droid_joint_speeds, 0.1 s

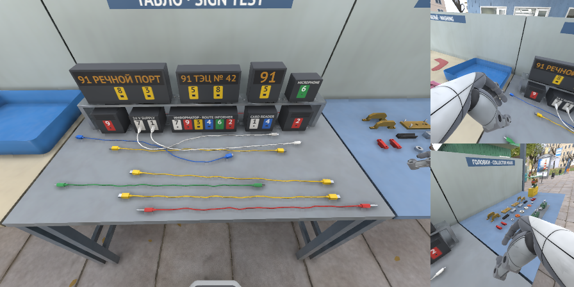R joints -1 33 37 139 29 -98 72, 447 -561 1046, 58 27 -77, 42 -91 0, 14, tips 16 29 123, 18 73 123, 7 47 80, -11 44 71. L joints 40 131 -84 115 48 12 111, 452 640 1106, 41 -49 -77, -77 -64 0, 28, tips 15 -29 134, 25 -72 136, 6 -72 135, -11 -73 131. Torso joints 735. Base. Head 0 46. Camera 132 -1 1435, 70 0 -72, 0 -100 0

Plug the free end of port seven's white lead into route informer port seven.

[-0.01, 0.00, 0.02, 0.00, 0.02, 0.01, -0.01, 0.86, 0.000, 0.000, 0.000, 0.000, 0.000, 0.000, 0.000, 0.000, 0.000, 0.000, 0.000, 0.000, 0.02, 0.02, -0.02, 0.02, 0.01, 0.00, -0.02, 0.73, 0.000, 0.000, 0.000, 0.000, 0.000, 0.000, 0.000, 0.000, 0.000, 0.000, 0.000, 0.000, 0.000, -0.004, -0.261, 0.01, 0.00, 0.00]
